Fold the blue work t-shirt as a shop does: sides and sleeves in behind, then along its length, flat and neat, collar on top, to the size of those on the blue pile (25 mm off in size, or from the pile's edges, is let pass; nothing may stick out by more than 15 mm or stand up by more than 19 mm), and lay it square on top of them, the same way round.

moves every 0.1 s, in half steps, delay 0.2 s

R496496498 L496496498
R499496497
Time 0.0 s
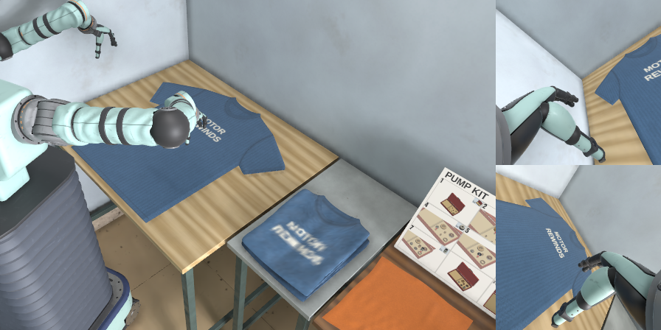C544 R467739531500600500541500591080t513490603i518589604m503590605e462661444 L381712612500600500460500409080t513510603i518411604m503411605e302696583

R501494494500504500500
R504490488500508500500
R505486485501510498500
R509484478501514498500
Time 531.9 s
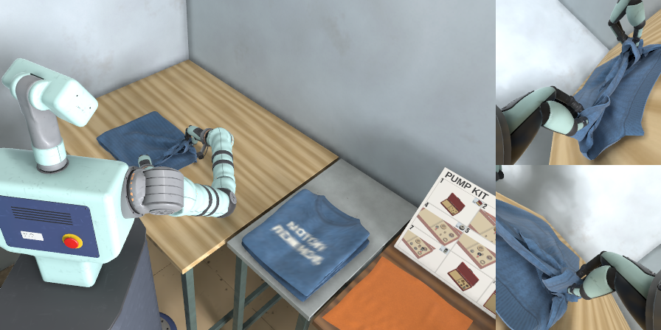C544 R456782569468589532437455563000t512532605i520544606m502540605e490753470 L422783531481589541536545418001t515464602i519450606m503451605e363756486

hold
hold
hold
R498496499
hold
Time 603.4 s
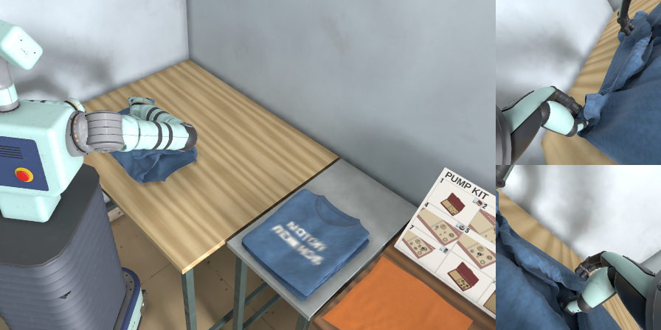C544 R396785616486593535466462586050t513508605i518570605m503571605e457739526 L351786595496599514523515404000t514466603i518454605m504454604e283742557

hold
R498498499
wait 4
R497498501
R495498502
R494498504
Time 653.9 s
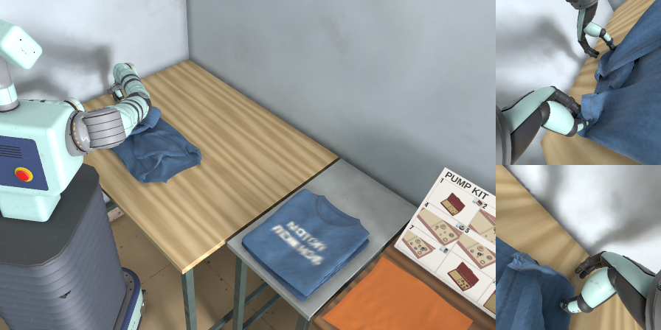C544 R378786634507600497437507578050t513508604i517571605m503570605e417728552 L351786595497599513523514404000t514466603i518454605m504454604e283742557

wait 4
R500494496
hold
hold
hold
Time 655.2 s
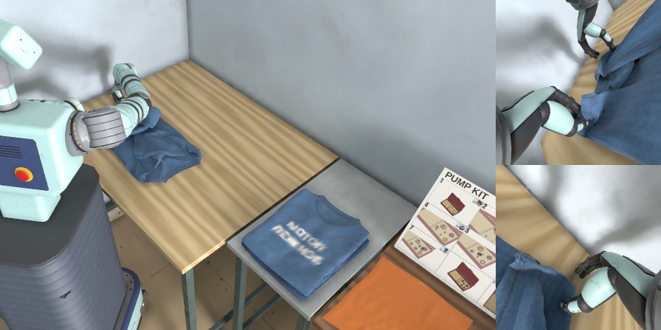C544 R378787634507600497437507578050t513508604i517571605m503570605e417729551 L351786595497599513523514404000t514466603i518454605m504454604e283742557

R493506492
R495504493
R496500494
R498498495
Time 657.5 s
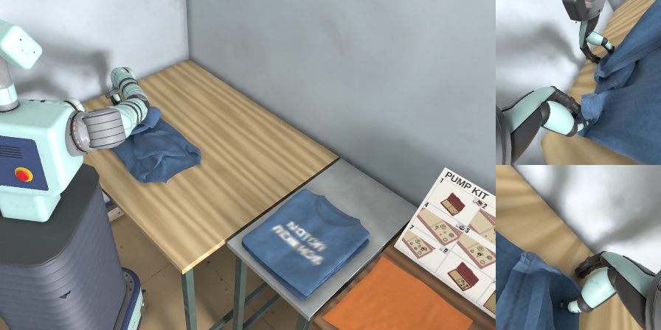C544 R376790633507600497438507578050t513508604i518571605m503570605e416730551 L351786595497599513523514404000t514466603i518454605m504454604e283742557

hold
R500500496
Rt500502500i500498500m500499500
R501500494t500504500i500497500
R504500493t501511500i500493500m500497500
R504500491t501516498i500489499m500495499
R504500491t501518497i499487499m500493499
R504500491t501516497i499488498m500492499
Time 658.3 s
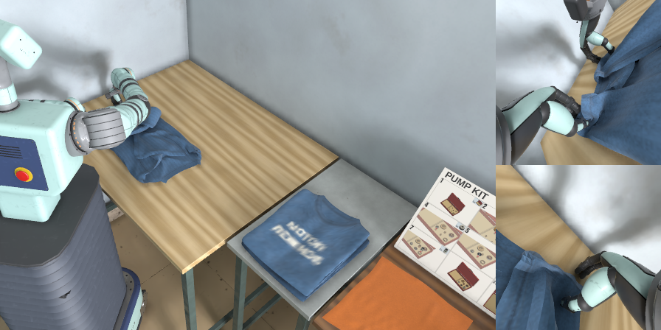C544 R376790633507600497438507578043t513513604i518568605m503569605e417731551 L351786595497599513523514404000t514466603i518454605m504454604e283742557

R504498491t501514496i500489498m500492499
R504498493t501511497i500491498m500492499
R504498493t501508498i500493499m500494499
R502498492m500495500
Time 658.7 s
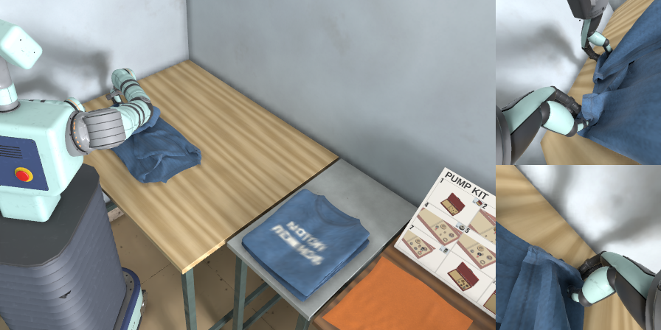C544 R377791631507600497438507578013t514531601i517553603m503560604e419732550 L351786595497599513523514404000t514466603i518454605m504454604e283742557

R502498492t500503500i500496500m500496500
R504498491t500504499i500495499m500496500
R506500492t500505499i500494499m500496500
R505500494t501507498i500493498m500496499
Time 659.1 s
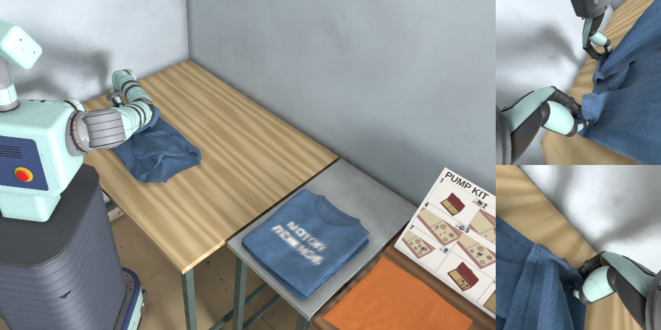C544 R378791630507600497438507578003t514536601i517550603m503553603e421733549 L351786595497599513523514404000t514466603i518454605m504454604e283742557

R504500493t501507498i500493498m500496499
R504500493t501509497i500491497m501496499
R504500491m501496499
R504502491
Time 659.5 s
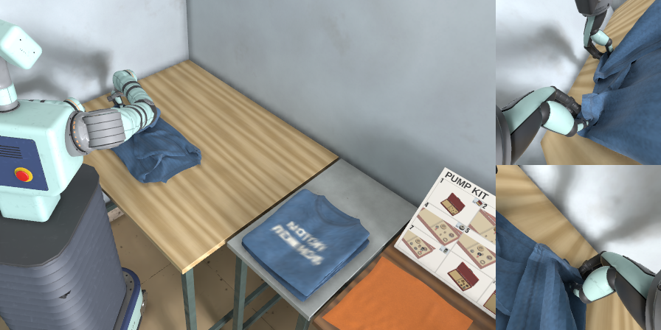C544 R379791629507600497438507578001t514536601i518549604m503551603e422733549 L351786594497599513523514404000t514466603i518454605m504454604e283742557

R505502494t501509496i499490497m500496499
R505500494
R506500492t501510496m500496499
Ri499490496m500495498
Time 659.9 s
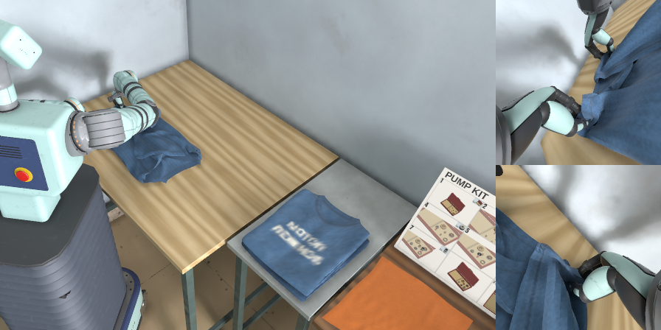C544 R379791628507600497438507578000t514536601i518549604m504550604e424734548 L351786594497599513523514404000t514466603i518454605m504454604e283742557

hold
Rt501511495i499489496
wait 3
R502498496502500501500
R504496497503500504500
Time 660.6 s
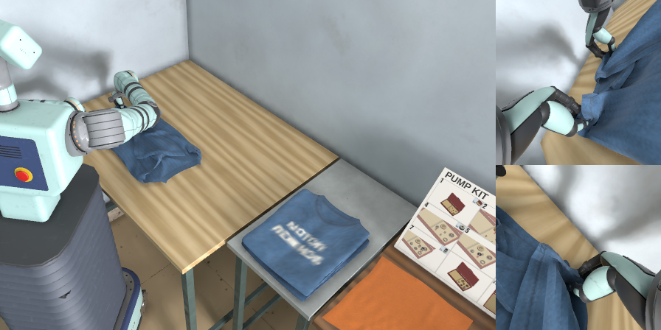C544 R380791628507600497438507578000t514536602i518548604m504549604e425734548 L351786595497599513523514404000t514466603i518454605m504454604e283742557

R504490500502500505500
R506482501504500506500m500496499
R506476501507502508500
R506476501509502509500t501512495
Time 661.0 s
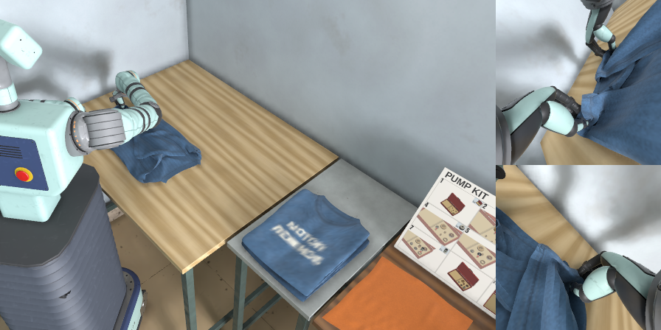C544 R381789628504600499438503578000t514536602i518548604m504548604e427735547 L351786595497599513523514404000t514466603i518454605m504454604e283742557

R506478501507500508500i499489496m500496498
R506480501505500507500
R504484502504500506500
R502490501t501513495
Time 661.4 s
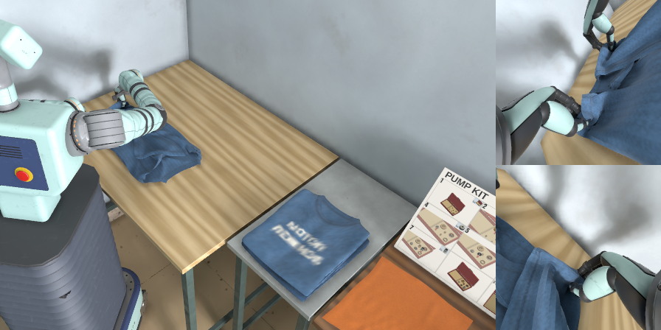C544 R382785629498600505439495579000t514536602i517548605m503548604e432735545 L351786595497599513523514404000t514466603i518454605m504454604e283742557

R501494498501502503500
hold
Ri500488495m500495498
hold
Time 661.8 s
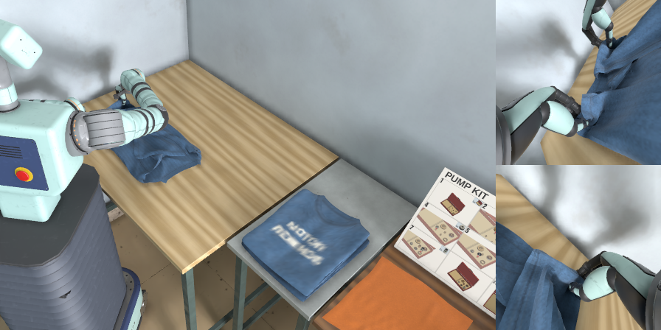C544 R382784630495600505439493579000t514536602i517548605m503547604e432735545 L351786595497599513523514404000t514466603i518454605m504454604e283742557

Rt501513494
hold
hold
R498498499
hold
R499496497
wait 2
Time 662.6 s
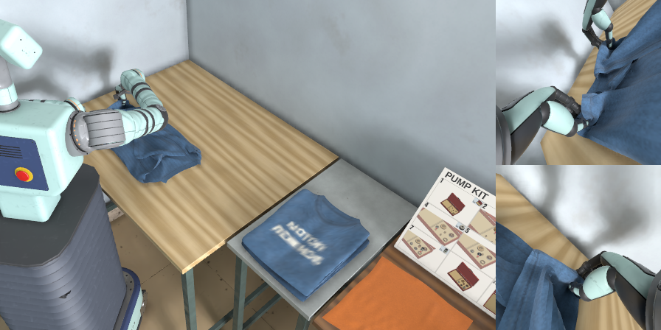C544 R382784630495600505439493579000t514536602i518548605m503547604e432735545 L351786595497599513523514404000t514466603i518454605m504454604e283742557

R501494498 L499496497
L501492498
R504490497502500501500 L501490498
R506488496504500502500 L501486498502500501500
R508486497504500502500 L502484496
R508482497504500502500 L504482497503500499500
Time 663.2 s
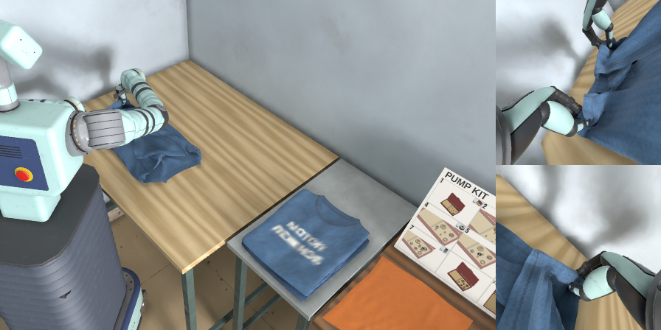C544 R383783630495600506439492579000t514536602i518548605m503547604e433735544 L351785595496599513523514404000t514466603i518454605m504454604e284742557

R510480498505502503500 L504478497504500500500
R512480499505502504500 L504476497
R513480497505502504500 L504476497504500502500
R513478497505502503500 L504476497
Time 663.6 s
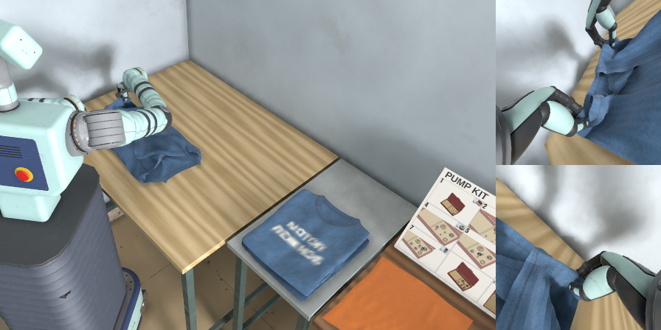C544 R385780630493599510440488579000t514536602i518548605m503547604e437735543 L352781595496599516523516404000t514466603i518454605m504454604e284742557

R512478499505500503500 L504478497503500499500
R512480499505500504500 L501478498504500500500e504492506
R512480499505502504500 L501478498
R510482498 L504480497502500501500
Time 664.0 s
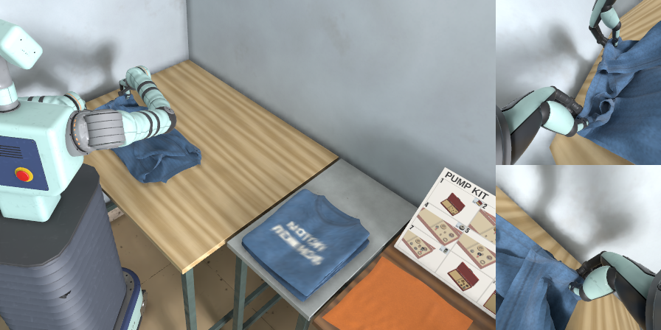C544 R387776630491599513441484579000t514536602i518548605m503547604e439735542 L353777594496598517523518404000t514466603i518454605m504454604e285742558

R508484497504500502500 L504482497502500501500
R505486498504500502500 L501486498
R504490497 L499490497502500501500
R501494498502502501500 L499492497
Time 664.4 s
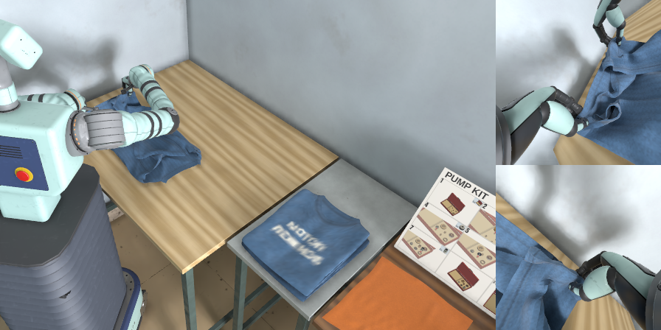C544 R390773631489598516442480579000t514536602i518548605m503547604e442735541 L353773595495598519523520405000t514466603i518454605m504454604e286741558

hold
R499496497500500500500
hold
hold
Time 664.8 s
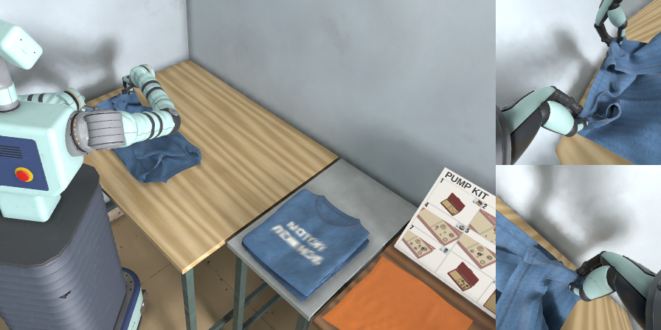C544 R391772631488598517443479579000t514536602i518548605m503547604e443735540 L353772595495598520523521405000t514466603i518454605m504454604e287742558

hold
L499496497
hold
R499494497 L499496497
R499492497502500501500 L499494497
R499490497 L501490498503500499500
R501488498502500501500 L501488498504500500500
R503484499504500502500 L502484496504500502500
R504482497505502503500 L502482496505500503500
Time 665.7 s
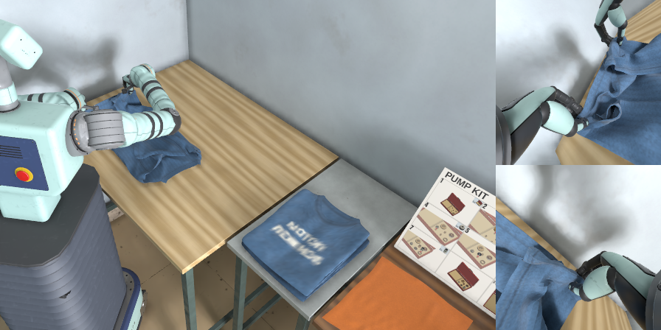C544 R391771631488598518443478579000t514536602i518548605m503547604e443735540 L354771595495598521523521405000t514466603i518454605m504454604e287742558

R504480497505502503500 L502480496508500502500
R504476497506500505500 L503478495508498502500
R504474497506500505500 L504474495508498502500
R504472495506502505500 L507472495508500502500
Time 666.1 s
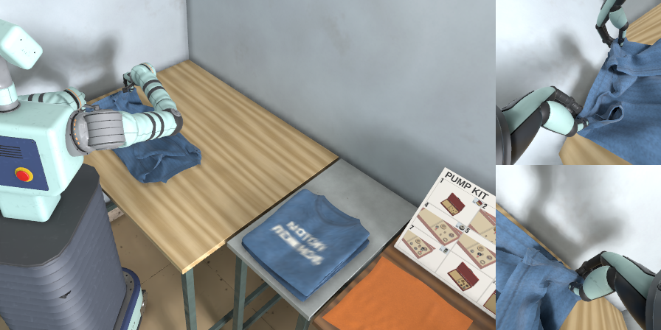C544 R392767631486597521444474579000t514536602i518548605m503547604e446735539 L354767595494596526523526406000t514466603i518454605m504454604e289743557

R506470496508502506500 L505470494510500503500e514514489
R507468495508502506500 L505468494510500503500e518522482
R508466493508502506500 L508466493510500503500e522522482
R508464493511502505500 L509466491513500502500e524518483
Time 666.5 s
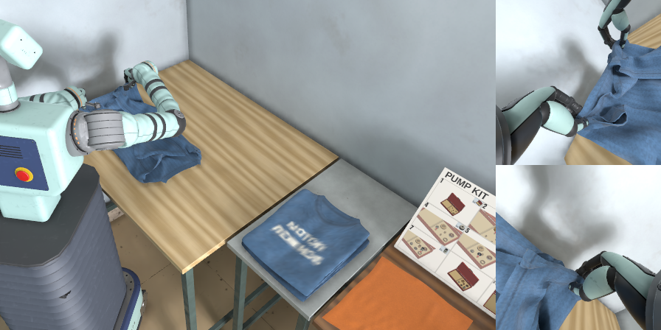C544 R393762631482595526446468578000t514536602i518548605m503547604e448735537 L356762594492595531523532408000t514466603i518454605m504454604e291745556

R510464494511502505500 L509466491513500502500e523516485
R508462493510500507500 L509462491512500504500e527512486
R511462492510500507500 L509462491512500504500e527510486
R512462490508500506500 L512462490513500502500e528508489
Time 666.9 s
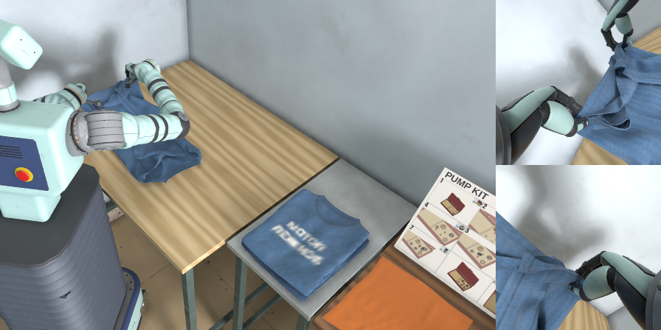C544 R395755630478592533449460576000t514536602i518548605m503547604e451735535 L358755593491592538522540411000t514466603i518454605m504454604e297750551

R512460488508500506500 L512460488513500502500e529506490
R513460486510500507500 L513460486512500504500e529504490
R513460486511500505500 L513460486512500504500e529500490
R513460486509500504500 L514462485512500504500e529500492
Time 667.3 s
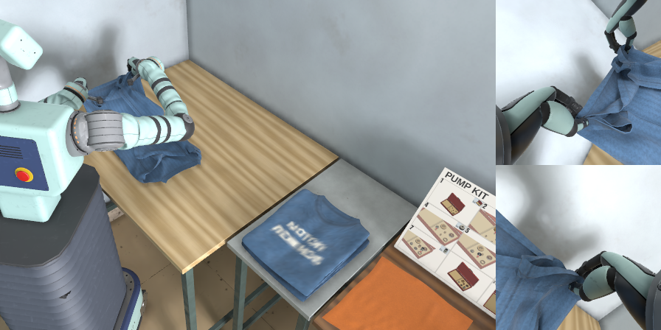C544 R398747628474588539451453573000t514536602i518548605m503547604e455734532 L361746592489588546521547414000t514466603i518454605m504454604e304753548

R514462485508500506500 L514464485513500502500e528498494
R514466485508500506500 L514466485511500501500e526496493
R514468485508500506500 L516468486510500503500
R517470484508500506500 L517470484510500503500
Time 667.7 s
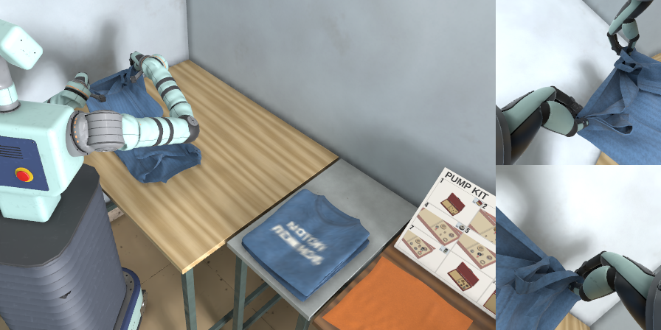C544 R401738626470584546454445570000t514536602i518548605m503547604e460733528 L364738589487583554520555419000t514466603i518454605m504454604e311753545

R517474484507500504500 L515474483508500502500e520488505
R517472484507500504500 L515474483508500502500e520488505
R515476483506500505500 L518478482508500502500
R516478481507500504500 L518478482508500502500
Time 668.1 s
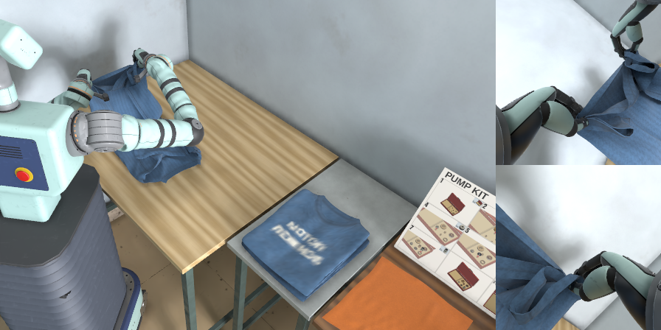C544 R406731622466579551456439566000t514536602i518548605m503547604e464732523 L369731586485579560519561423000t514466603i518454605m504454604e317751545

R516480481505498503500 L515480483506500501500
R515482483505498503500 L513482482506500501500
R512484484505500503500 L512484484506500501500
R512486486504500502500 L512486484506500501500
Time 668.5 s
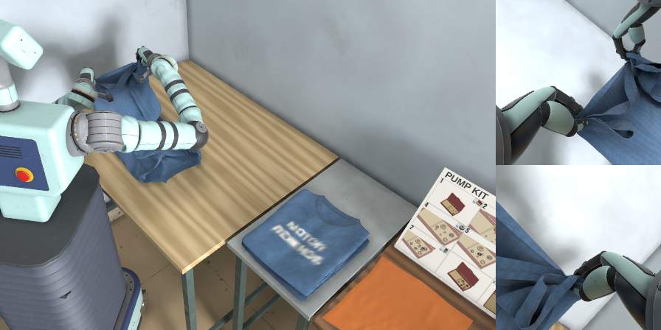C544 R410727619464576555458435563000t514536602i518548605m503547604e468732519 L373727582484576564518566427000t514466603i518454605m504454604e322750543

R511486487504500502500 L512488486
R508488488503500504500 L510490489502500501500
R507490490 L506490492504500502500
R504492491502500501500 L504492491
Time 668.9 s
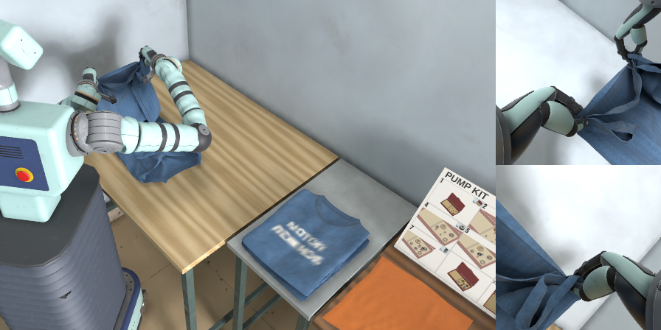C544 R413725617463573557459432561000t514536602i518548605m503547604e470731516 L376725580484573566518568429000t514466603i518454605m504454604e325749542

R501494494 L502494492
R500494496 L500496496
hold
hold
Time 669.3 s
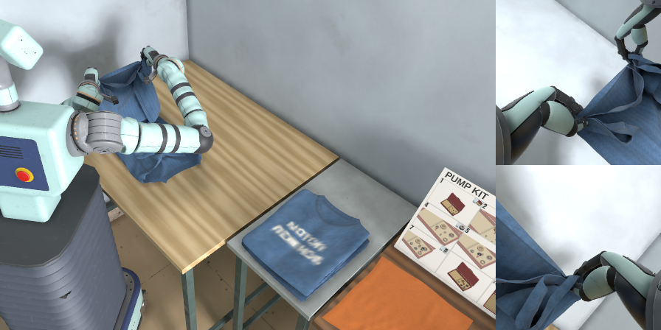C544 R415724615462572558460431560000t514536602i518548605m503547604e471731514 L378724578483572567517569430000t514466603i518454605m504454604e327749541

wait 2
R496496498
R495496497 L496496498
hold
R496496498
L497496496
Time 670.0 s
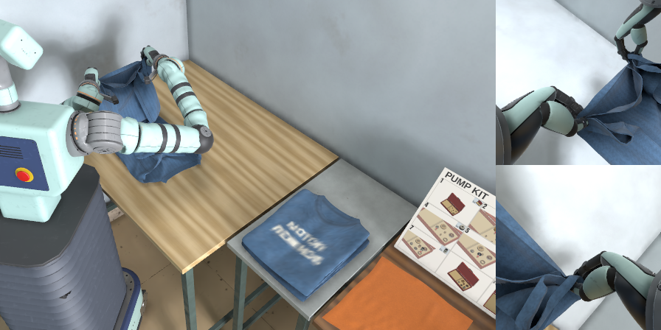C544 R415724615462572558460431560000t514536602i518548605m503547604e471731514 L378724578483572567517569430000t514466603i518454605m504454604e327749541

hold
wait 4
R496496498 L496498500
R496496500 B499499500
R493496501 L495496502 B498498500
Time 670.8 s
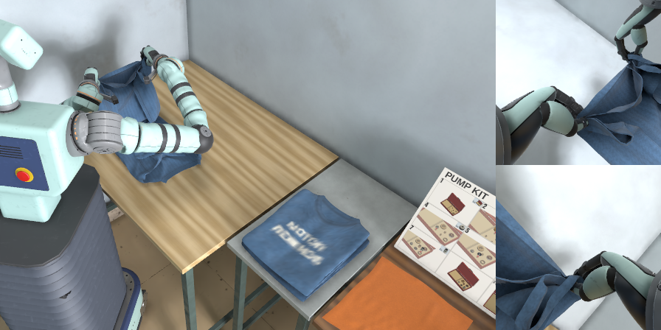C544 R414724615462572558460431560000t514536602i518548605m503547604e471731514 L377724578483572567517569430000t514466603i518454605m504454604e327749541

R493496501 L493496501 B498497500
R492496503502500501500 L492496503 B498497500
R490496506 L490498506 B497496500
R489496508 L489498508 B496495500
